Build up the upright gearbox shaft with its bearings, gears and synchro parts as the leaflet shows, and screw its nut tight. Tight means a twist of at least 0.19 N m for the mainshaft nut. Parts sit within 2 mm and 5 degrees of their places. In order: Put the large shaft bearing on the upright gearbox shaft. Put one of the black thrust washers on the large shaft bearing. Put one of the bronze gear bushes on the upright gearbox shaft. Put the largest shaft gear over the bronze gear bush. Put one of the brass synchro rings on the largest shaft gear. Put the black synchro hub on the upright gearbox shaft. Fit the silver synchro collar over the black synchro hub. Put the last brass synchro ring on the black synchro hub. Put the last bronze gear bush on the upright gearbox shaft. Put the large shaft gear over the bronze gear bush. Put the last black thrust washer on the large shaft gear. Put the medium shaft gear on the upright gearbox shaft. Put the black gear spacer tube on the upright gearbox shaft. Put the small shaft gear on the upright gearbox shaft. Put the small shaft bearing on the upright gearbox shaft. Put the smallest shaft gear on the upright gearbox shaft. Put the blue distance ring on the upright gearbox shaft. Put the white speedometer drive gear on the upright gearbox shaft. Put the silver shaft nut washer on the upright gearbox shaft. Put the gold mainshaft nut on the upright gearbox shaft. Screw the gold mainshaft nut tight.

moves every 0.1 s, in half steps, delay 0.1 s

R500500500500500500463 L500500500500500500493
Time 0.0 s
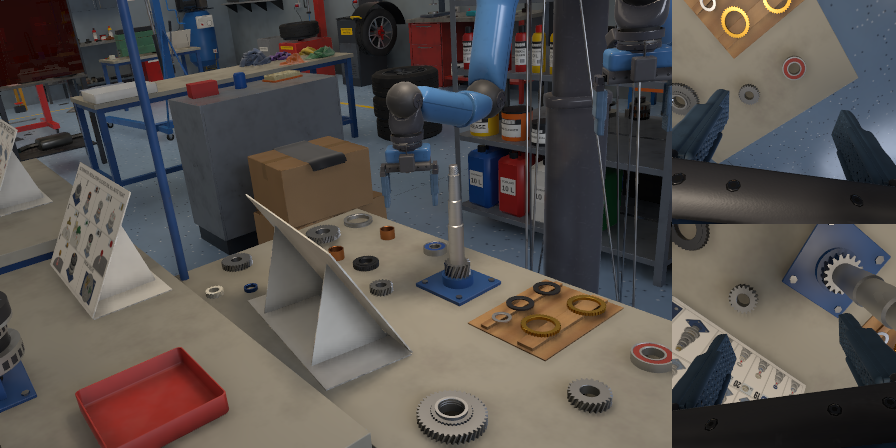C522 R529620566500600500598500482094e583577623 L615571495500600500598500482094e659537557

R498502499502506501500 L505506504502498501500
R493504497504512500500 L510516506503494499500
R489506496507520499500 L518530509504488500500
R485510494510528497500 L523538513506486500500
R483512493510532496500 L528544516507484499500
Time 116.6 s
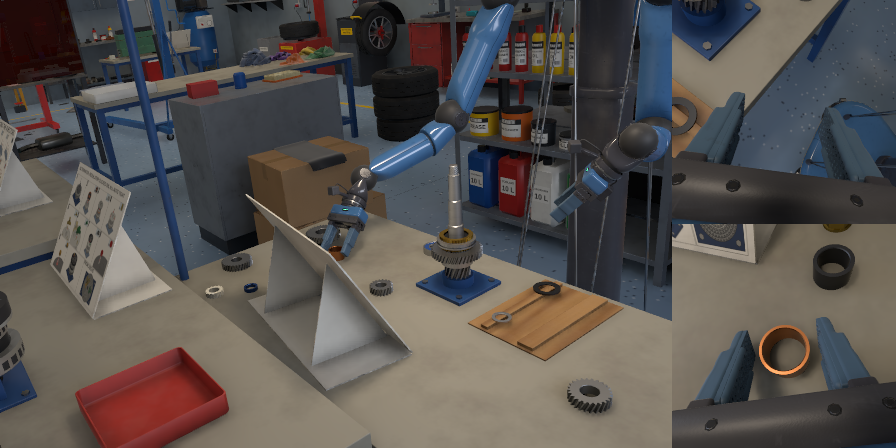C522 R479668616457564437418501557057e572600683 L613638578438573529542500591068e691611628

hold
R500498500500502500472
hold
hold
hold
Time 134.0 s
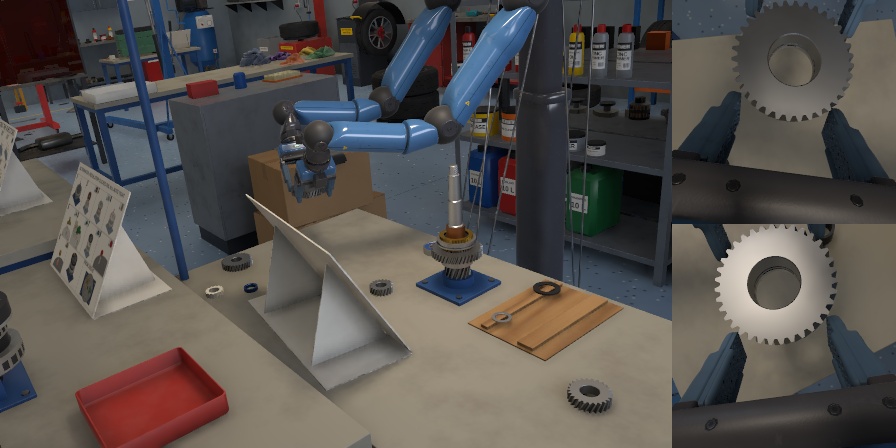C522 R462632660517583447405500470074e526591721 L468632639482583553595500532075e557591626

R498430471 L484432519
R500448472 L486450520
R506472474 L491472522
hold
R511492478
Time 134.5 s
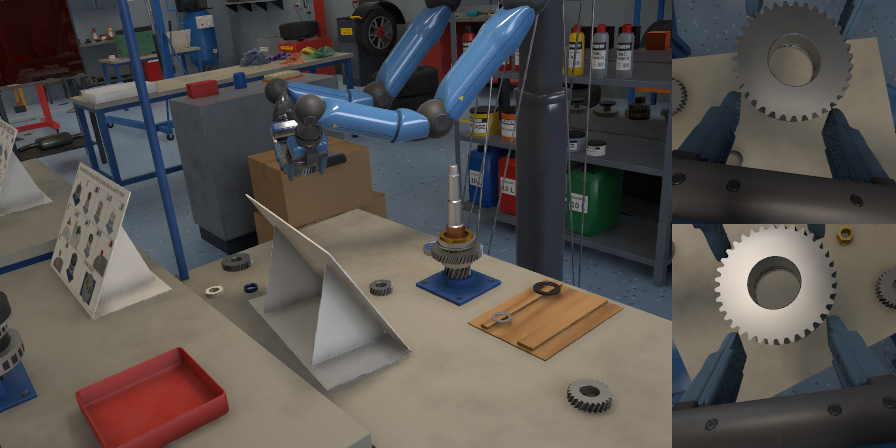C522 R459617658517583446405501470074e521586719 L466617637482582554595500532075e552586625

hold
L497494525
R511486477e502492494 L497488525e500494506
R511474477e502480494 L497474525e500480506
R511458478e502466494 L497460525e500466506
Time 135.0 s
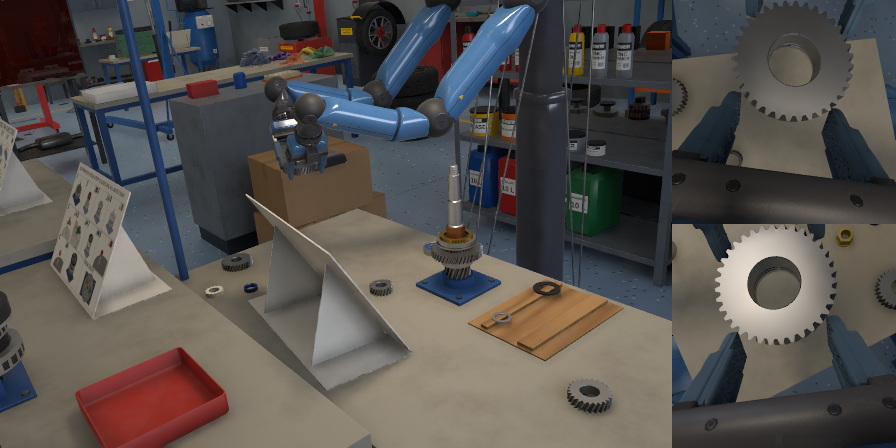C522 R459616658518583446405501470074e521586719 L466616637482582554595500532075e552586625

R511448478e502460494 L499448525e498460506
R511442478e500458494 L499442525e498458506
R511446478e502460494 L497448525e498460506
R511454478e504462495 L497456525e498462506
R511458478e504462495 L497458525e500462506
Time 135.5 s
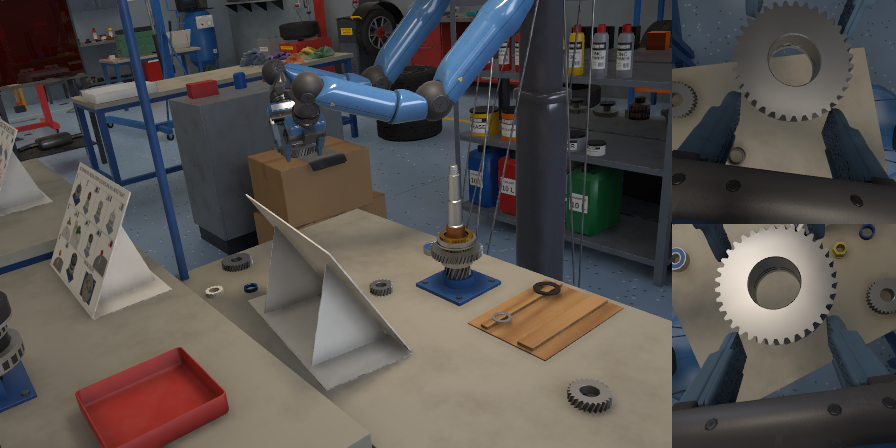C522 R459603658517583446405501470074e521575719 L466603637482582554595500532075e552575625

R511456478e504460495 L497454525e500460506
R511452478e502460494 L497452525e500460506
R511456478e504462495 L499458525e500462506
R511456478e504462495 L499458525e500462506
R511456477e504462495 L497458525e500462506
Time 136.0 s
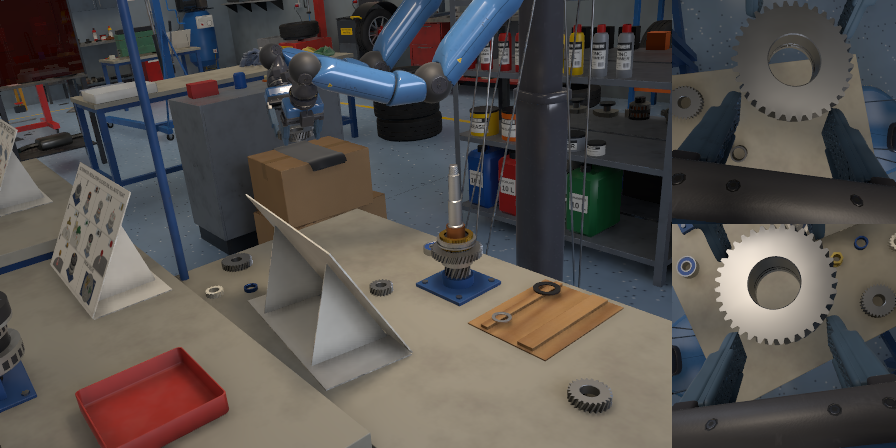C522 R459592658518583446405501470074e521564719 L466592637482582554595500532075e552564625

R511464478e504464495 L497464525e500462506
R511478478e506472496 L497478525e501472507
hold
hold
hold
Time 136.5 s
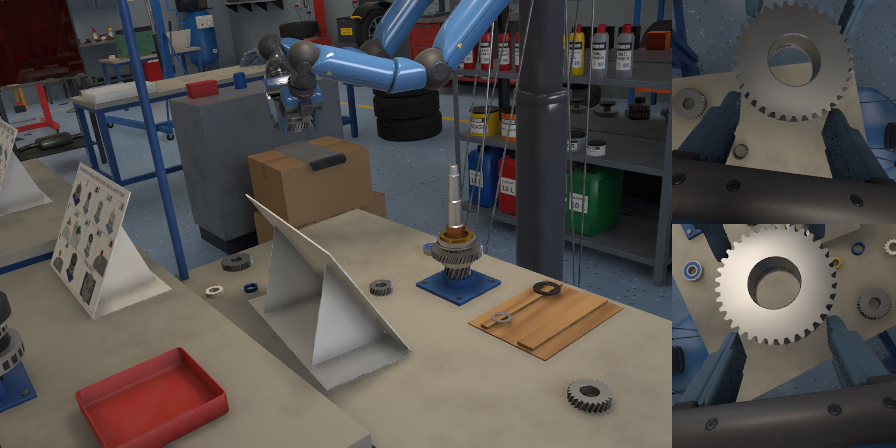C522 R459587658517582446405501470074e521556719 L466587637482582554595500532075e552556625

hold
hold
B498501507
B495504518
R514492475 B492507531
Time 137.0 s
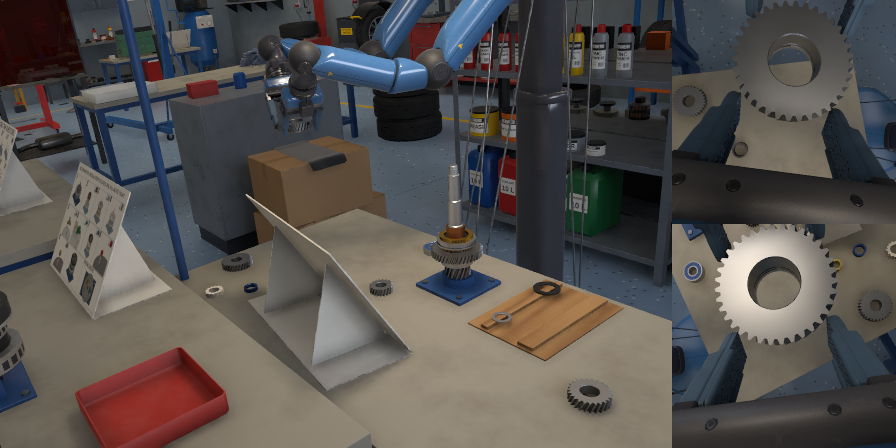C522 R460587656519582446405501469074e522556718 L467587635481583553594500534075e553556624

B489510542
B486512552
B484513561
B482514568
B481515571
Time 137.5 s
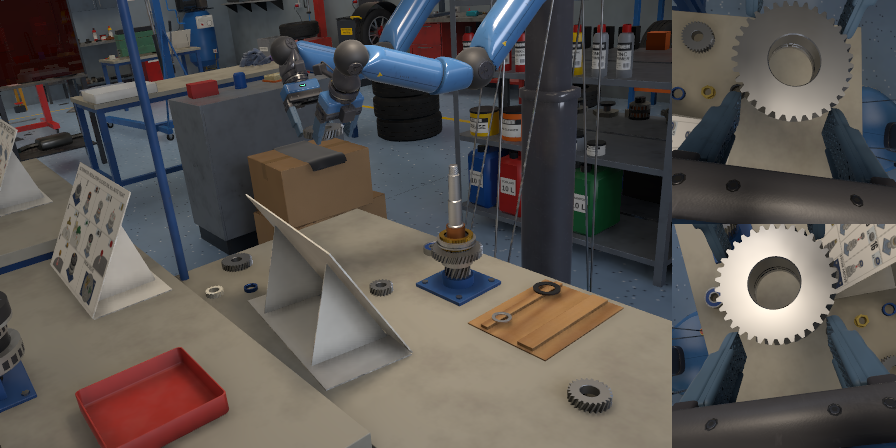C522 R480587623528583451413501451074e527556699 L491587604471582549586500551075e575556612

B481515573
B481515573
B481515571
B482514566
B484513559
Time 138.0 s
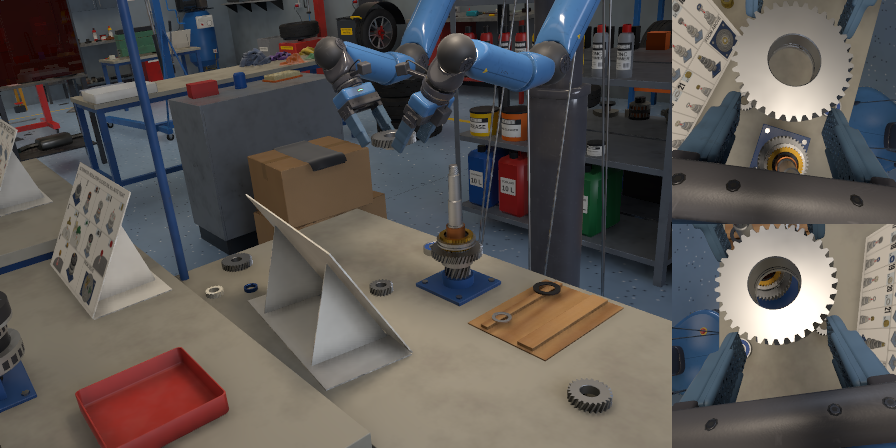C522 R519587585541583461430501429074e543556671 L534587570459582539569500573075e613556600

B487511549
B490508539
B493506527
B497503514
hold
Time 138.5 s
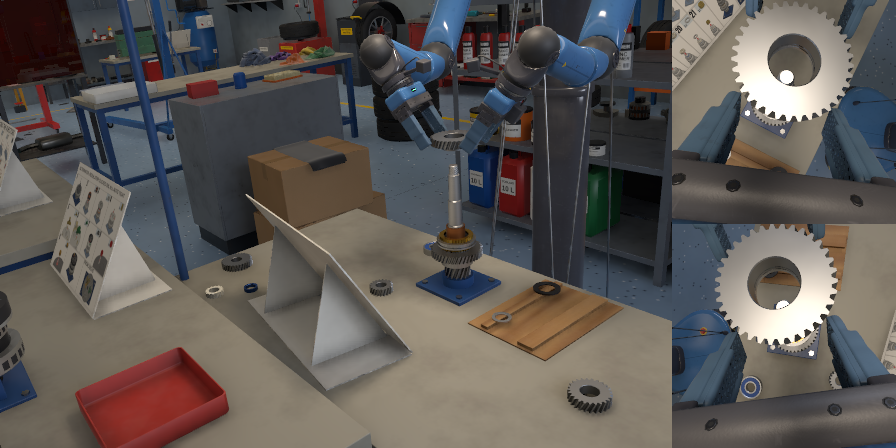C522 R545587569546583468442501419074e557556656 L563587557453582532557500582075e638556598

hold
hold
hold
hold
hold
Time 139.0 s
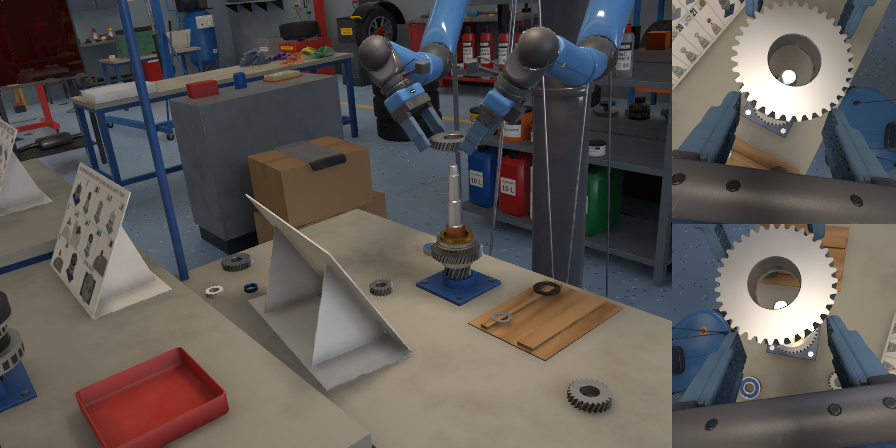C522 R544587569546582468442501419074e558556655 L562587557453582532557500582075e639556598

hold
hold
hold
R522508489 L479510520
R522522489 L478524522
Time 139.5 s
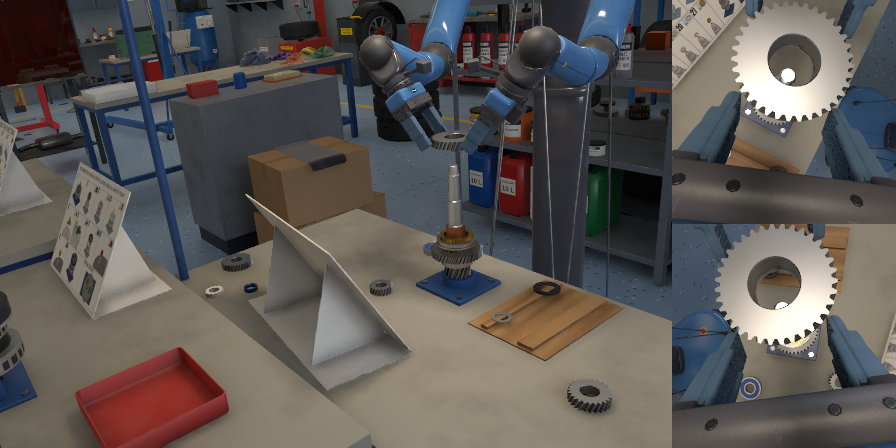C522 R544587569546583467442501419074e558556655 L562587556453582532557500582075e639556598

R520528493 L475528525
R517524494 L472524528
R520512493 L474514526
R523500490
L478496522
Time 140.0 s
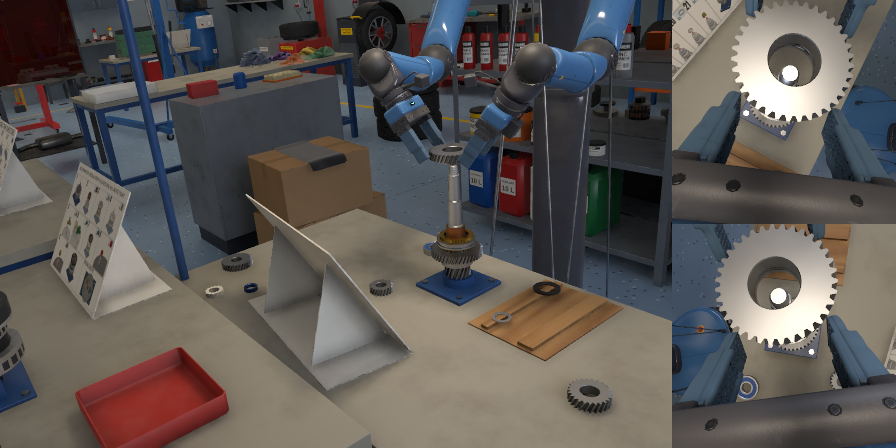C522 R543594570546583468442501419074e558557657 L561594558454583532557500582075e639557600

hold
R527496487
R527500487 L480498522
R529504488494498493500 L482502523
R529508488 L480506522502502505500
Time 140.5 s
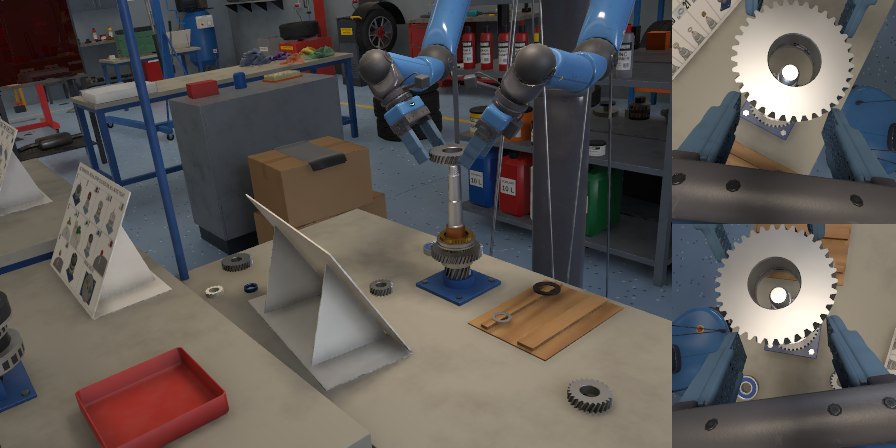C522 R543595570546583468442501419074e558557657 L561595558454583532556500583075e639557600

R526510489 L478508522
R526512489 L478512522
R527514487 L478514522
R527508487 L479508520
L479498520
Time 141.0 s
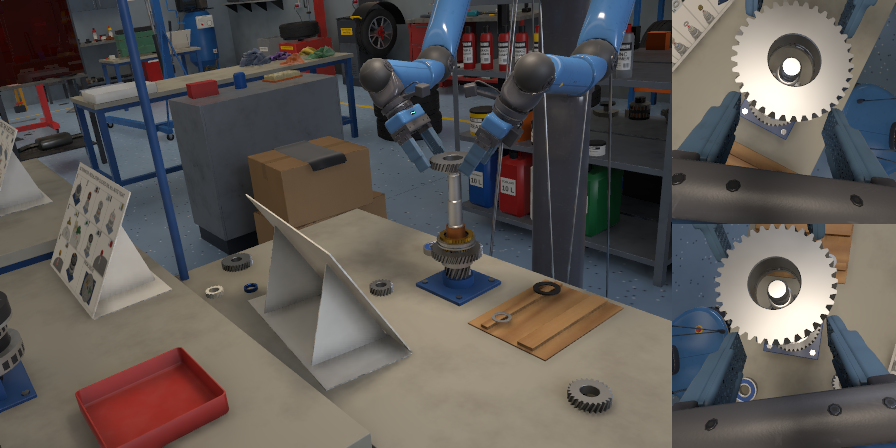C522 R543599571546582467442501419074e558558658 L561599558454583532556500583075e639558601

hold
hold
hold
R527500487e507510499 L478502522e496508505
R525514486e507522499 L478516522e496522505
R525528486e507536499 L479530520e496536505
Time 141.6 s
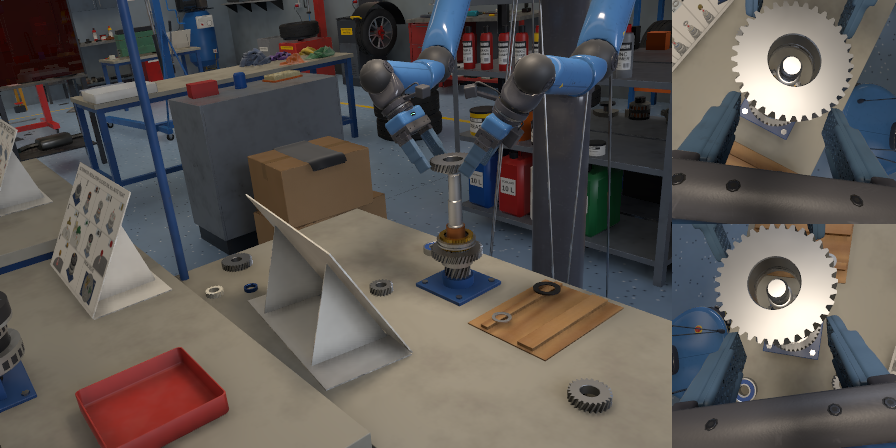C522 R543600571546582467442500419074e558559658 L561600558454583531556500583075e639558601

R525540486e507544499 L479540520e496542505
R525548486e507544499 L479550520e496544505
R525542486e507542499 L479544520e496542505
R525536486e507542499 L479538520e496540505
R527532487e507542499 L478534522e494540504
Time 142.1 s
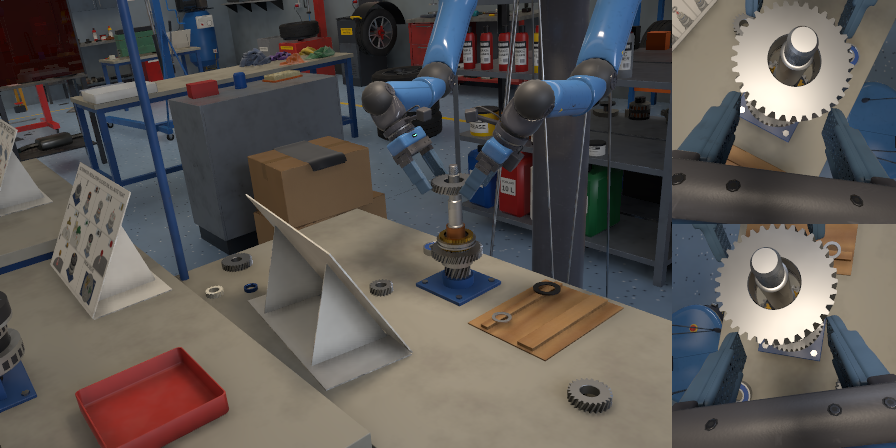C522 R543613571546582467442501419074e558570658 L561613558454583532556500583075e640570601

R527534487e507542499 L478534522e496542505
R527534487e505542498 L479534520e496542505
R525534486e505542498 L479534520e496542505
R525534486e505542498 L479536520e496542505
R525530486e505542498 L479530520e494542504
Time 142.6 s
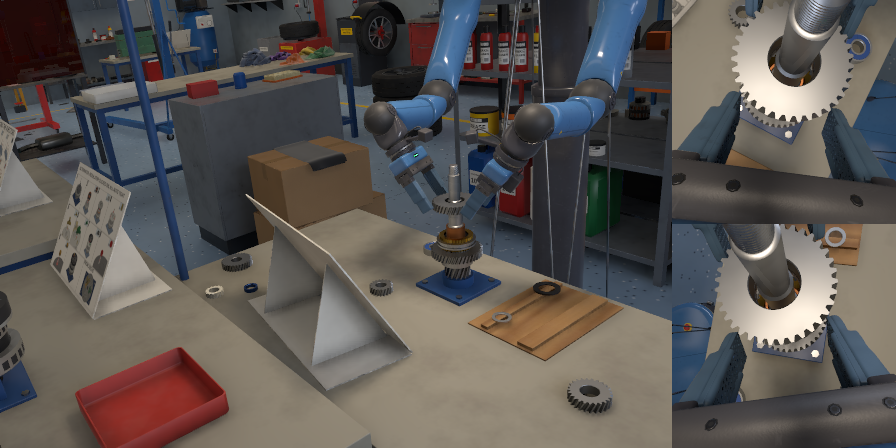C522 R544623571546582467442501419074e558581658 L561623558454583532556500583075e640581601

R525518486e505538498 L479518520e494536504
L479504520
hold
hold
hold
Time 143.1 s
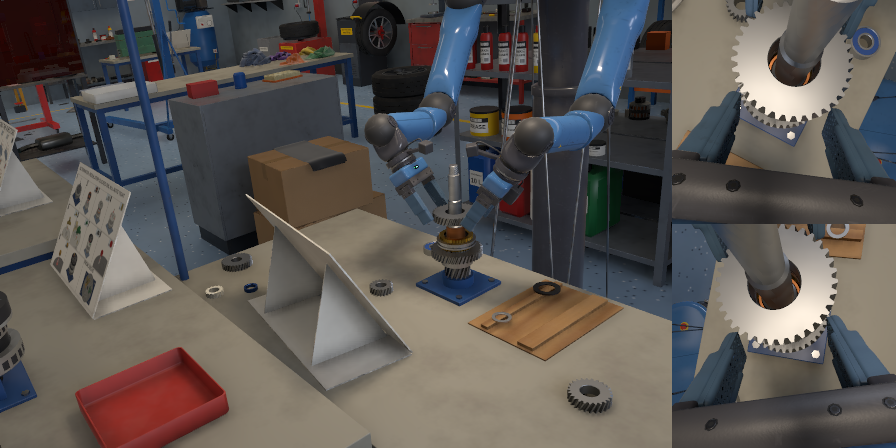C522 R543630571546582467442501419074e558588658 L561630558454583532556500583075e639588601

hold
R525498486 L478500522
R527502487 L477504521503502508500
R527504485493500495500 L477506521
R527504485 L477506521
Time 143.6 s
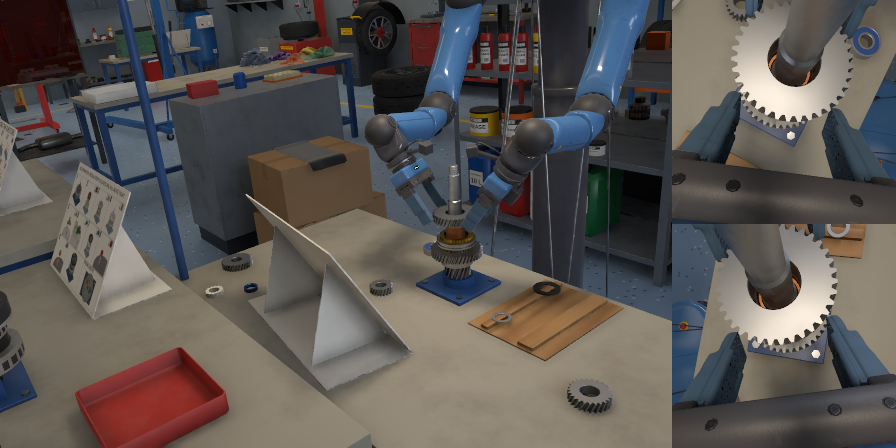C522 R543631571546582467442501419074e558588658 L561630558454583532556500583075e640588601

R527504485 L478504523503502508500
R527504485 L478504523
R527500485
R527496485
hold
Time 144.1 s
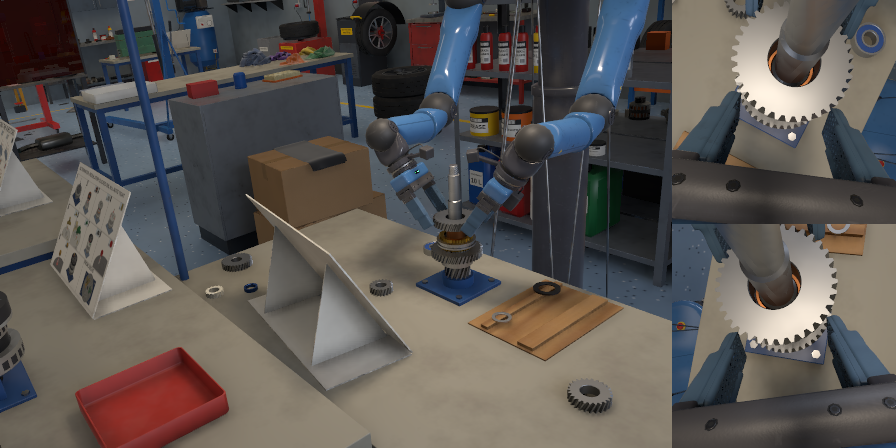C522 R543633571546583467442500419074e559589658 L561633558454583531556500583075e640589601

hold
R527506485 L477508521
R527518485 L477520521
R527522485 L477522521
R526518483 L477518521
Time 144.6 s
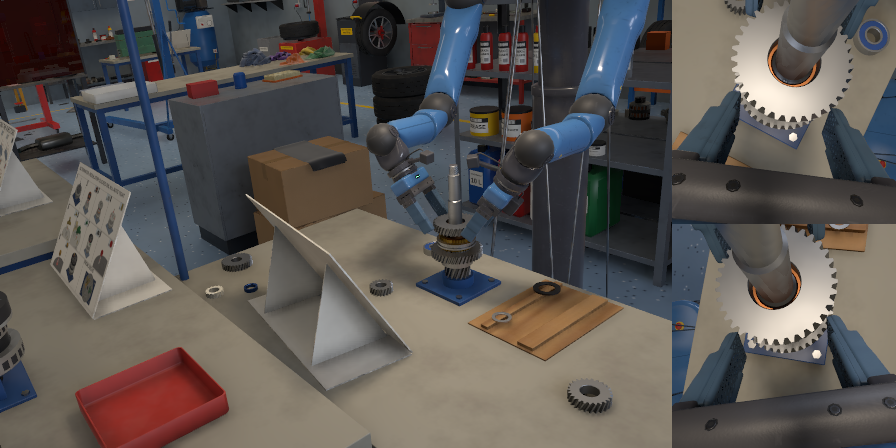C522 R543636571546583467441500419074e559589658 L561636558454583531556500583075e640589601

R526508484 L477508521
R527498485495498496500
hold
hold
R522498489496498494508 L482500519504502506507
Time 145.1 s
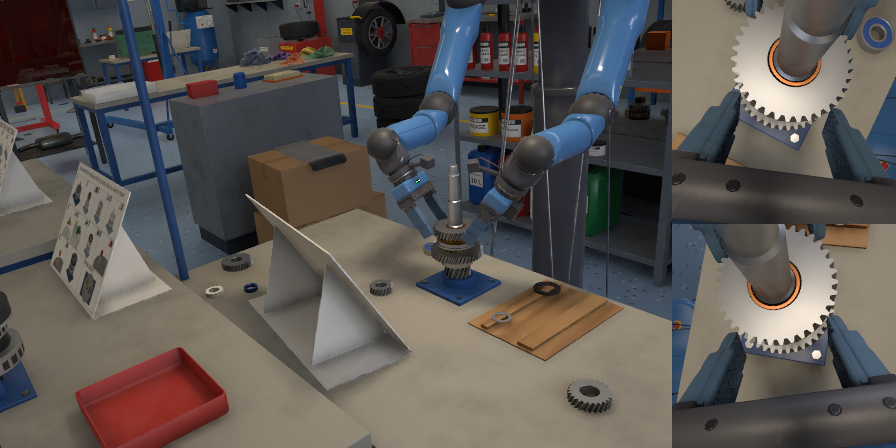C522 R543638570546583467442500419075e559589658 L561638558453583531556500583075e640588601

R516498491 L488500515
R510498496 L494500510
R504498501 L500500506
R498498506 L506500502
R493498506 L510500497
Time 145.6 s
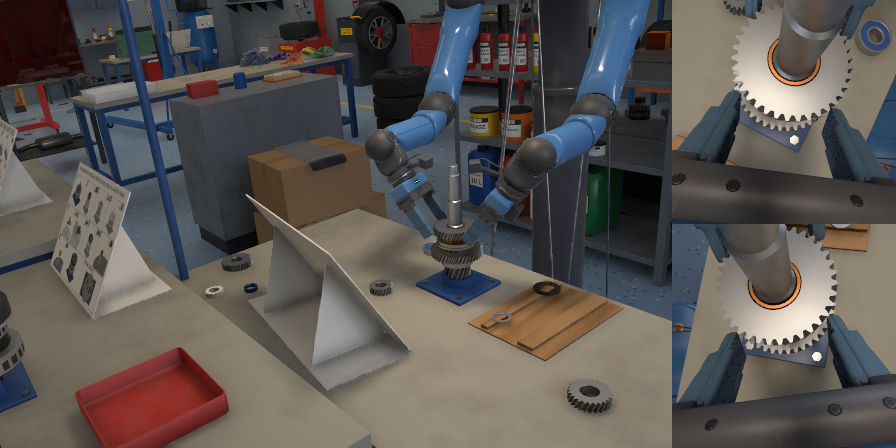C522 R543638571548581466442500418074e558589658 L561638558452581533557500582074e640589601

R494498504498500499490
L503498499
R499500502
hold
R502500501500500500509
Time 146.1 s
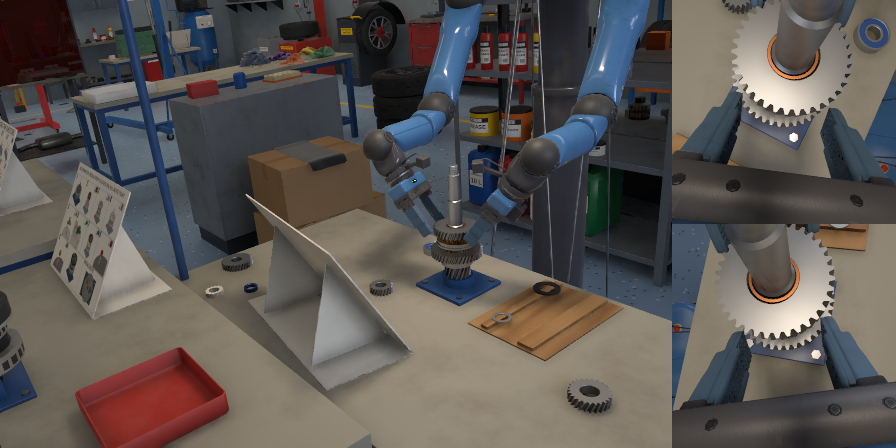C522 R542638571548581465442499418064e558589659 L562638558452581533557500582072e641589600

hold
hold
hold
hold
R489490506 L509492495
R476478516503500499500 L520484488
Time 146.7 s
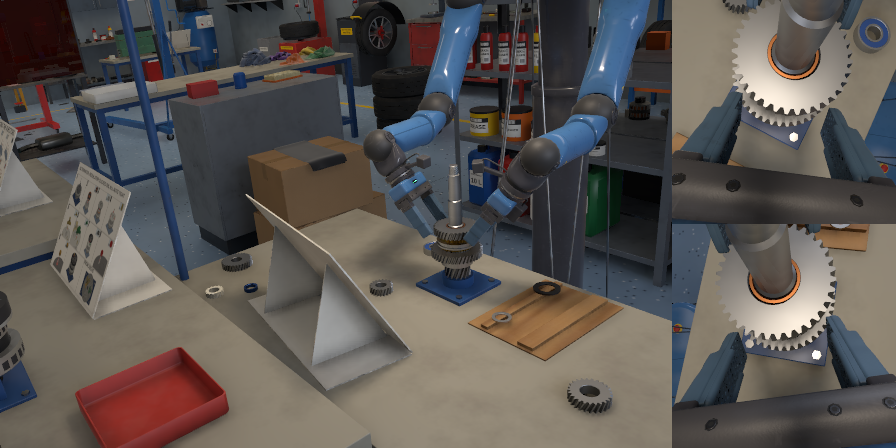C522 R543638571548581465442499418073e558589659 L562638558451581533557500582072e641589600

R465468523 L528476483
R457462528499504497521 L532472480
R444466534497514497500 L539472477502494501500
R432474535497524497500 L548478478503488503500
R432486531496530494500 L551490479504482506500
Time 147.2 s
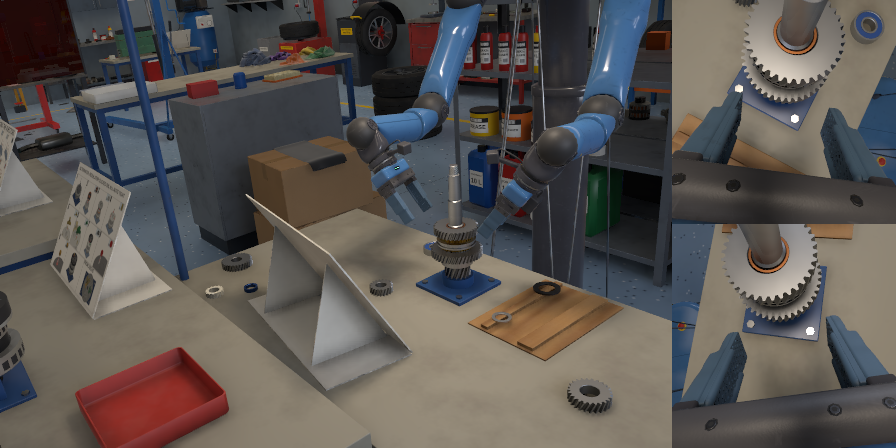C522 R532630578547580462438500421073e554589663 L570632552451581533555500583072e645590599

R438498527494534493500 L553498480505476509500
R444508521493536495500 L550508483505472509500
R451518515495536496500 L546516486504472510500
R454524512495534496500 L538524491503472510500
R457530511494534498500 L532534495503470510500
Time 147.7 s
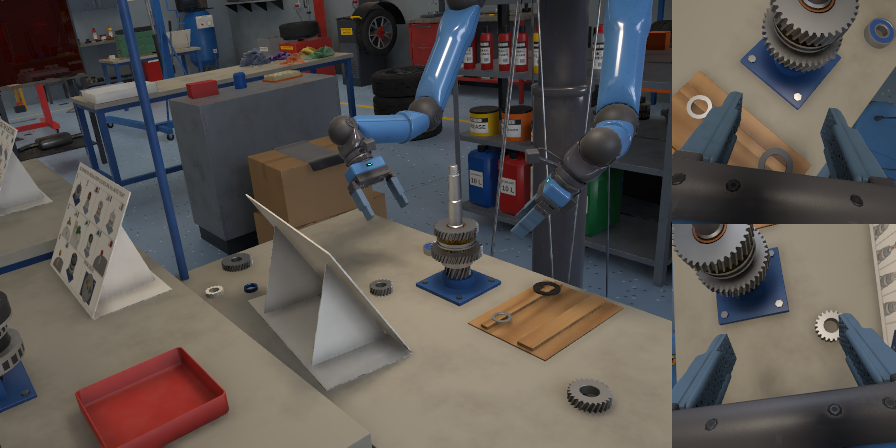C522 R515631585536575445416500445094e551594672 L584633547438575523535500594072e657597604

R457532511494536500500 L527542498502470512500
R457530511494536498500 L522548498502470512500
R456530513494536498500 L520552497501470509500
R455530510494536500500 L521556496501472509500
R457528511494534500500 L519558495499476508500
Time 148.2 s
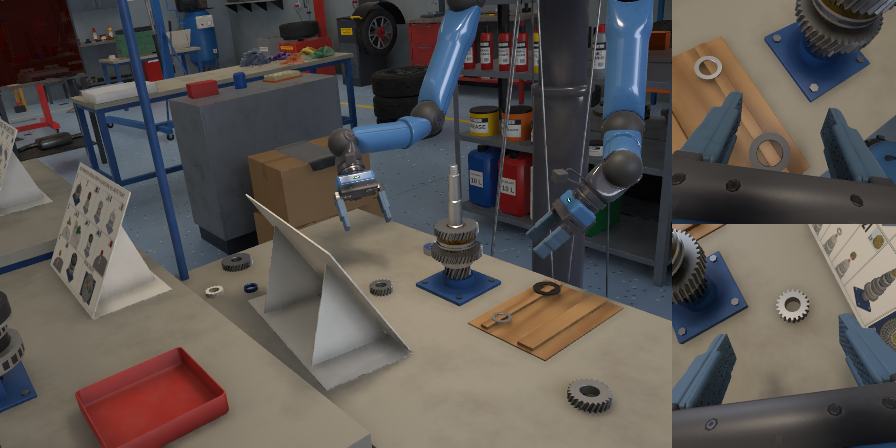C522 R503639588517571432403501476094e554598679 L591645546427568505507500600072e665605616

R459526512496532500500 L517560496500480506500
R468522509497524501500 L510550497499486504500
R479512504497516501500 L504534500499494502500
R490506504 L502518501500498500500
hold
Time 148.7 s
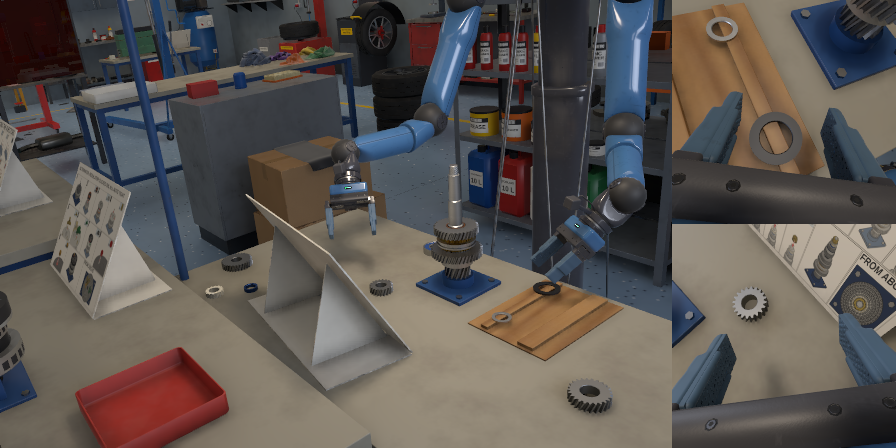C522 R493645591499568427400500502094e557601683 L595659545423564493491500600072e668607622

R500500500
hold
L500502500
L500514500
R500500500500502500500 L501526498
L501526498
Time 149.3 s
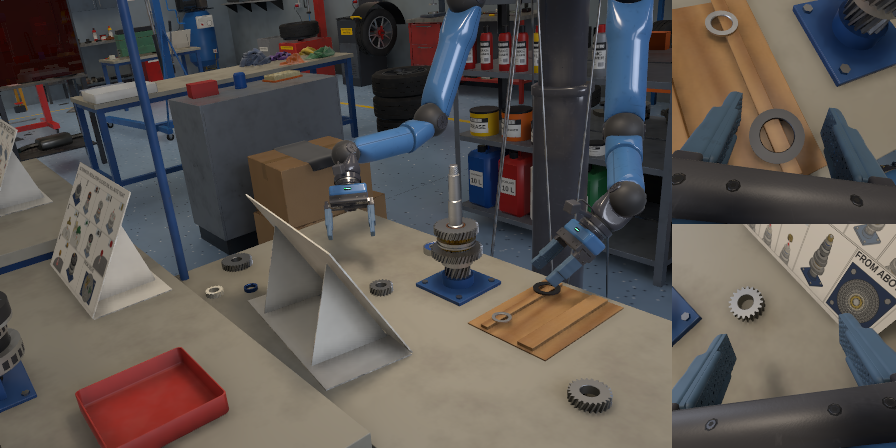C522 R493646591498568427400500502094e557601683 L595661545424564493491500600072e668607622

L500522500
L500518500
L502516501
hold
L500502500
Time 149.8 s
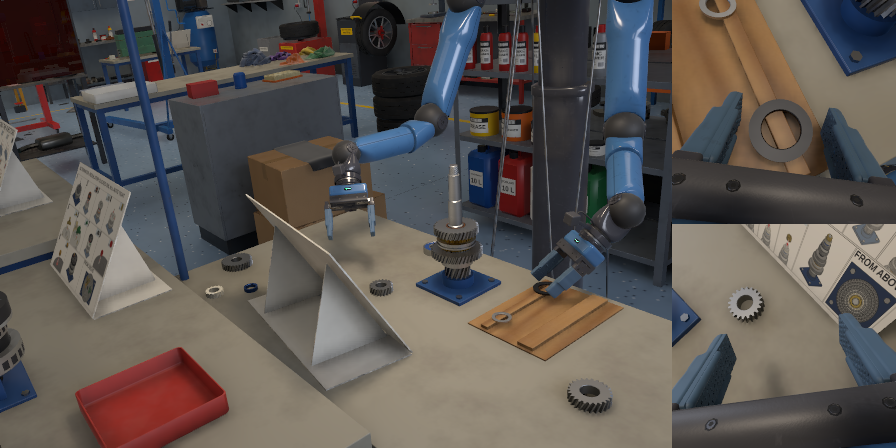C522 R493646591498568427400500503094e557601683 L595667545424564493491500600072e668606620

hold
L500500500500500500473
hold
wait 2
L499498502
hold
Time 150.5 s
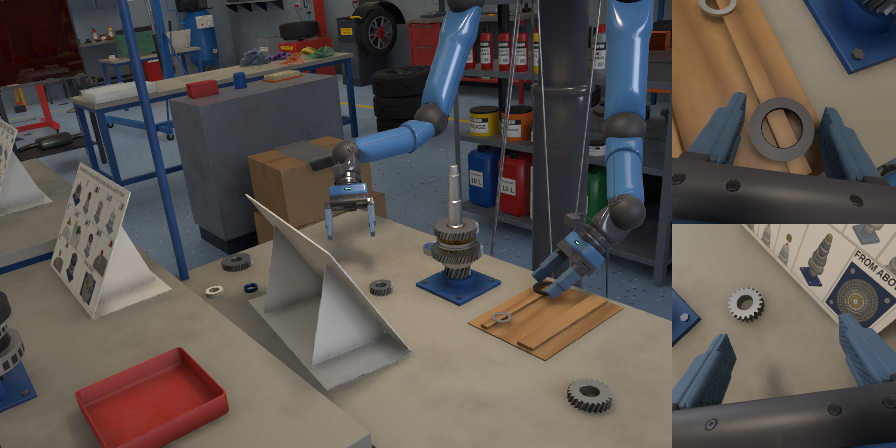C522 R493646591498568427400500503094e557601683 L595668544424564493491500600059e668606620

hold
hold
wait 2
L500484500
L500464500
L497448501
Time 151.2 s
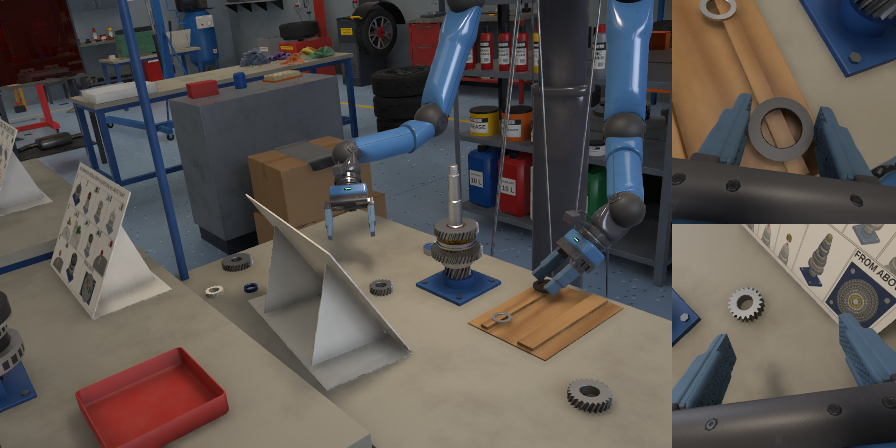C522 R493646591498568427400500503094e557601683 L595665544424564493491500600057e668606620

L492436503
L484420509
L473408513
L464404514
L462404515
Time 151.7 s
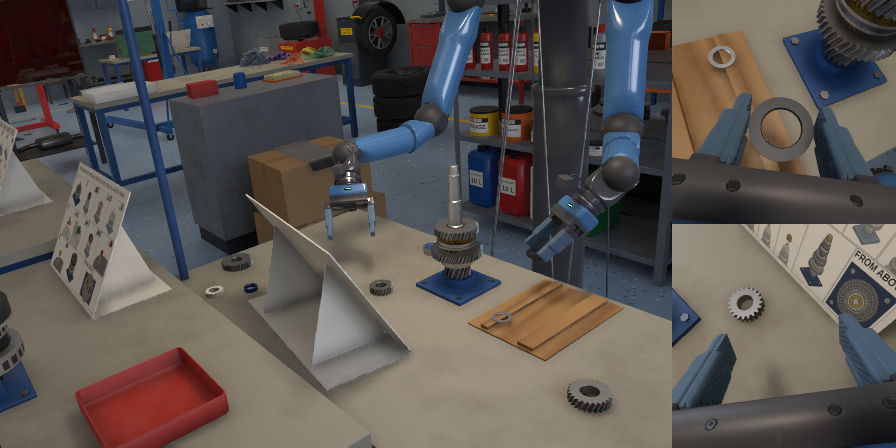C522 R493646591498568427400500503094e557601683 L590644547424564493490500600057e668607624

L458404518
L456406519500502500500
L453408520
L451410521
L446412522
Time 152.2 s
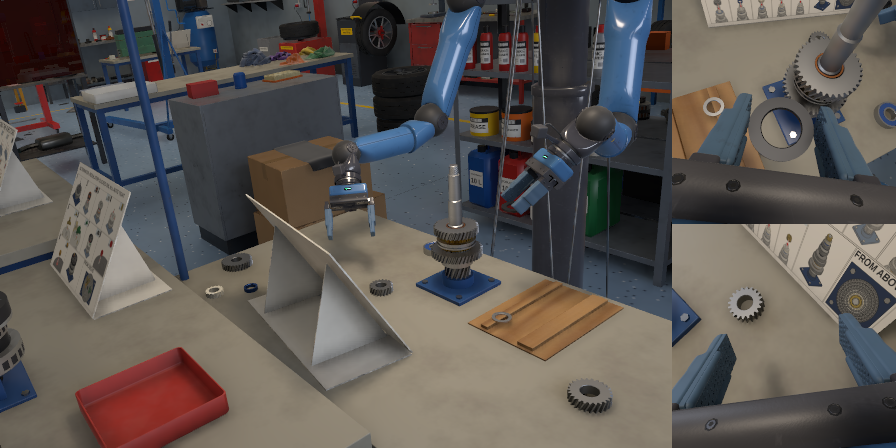C522 R493646591498568427400500503094e557601683 L578618552424565493491500600057e663606621

L442414522
L438420525
L434428525
L429446528
L429468528
